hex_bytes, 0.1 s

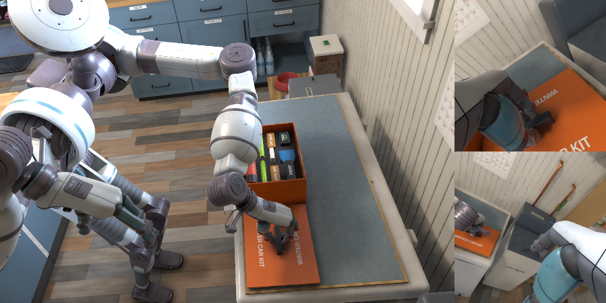R -299 601 427, 0 100 -1, 98 0 -19, 119, tips 21 -14 152, 30 130 154, 6 130 155. L 26 975 623, 4 100 0, -100 4 -2, 13, tips 21 -40 153, 34 -72 155, 9 -73 154. Base. Camera 1018, -9 69 72, 99 13 0

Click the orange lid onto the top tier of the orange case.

8008008008008008000008008008008008008008008008008007FE7D4800800800FEE8008008007FA80C7FA800800800800800800
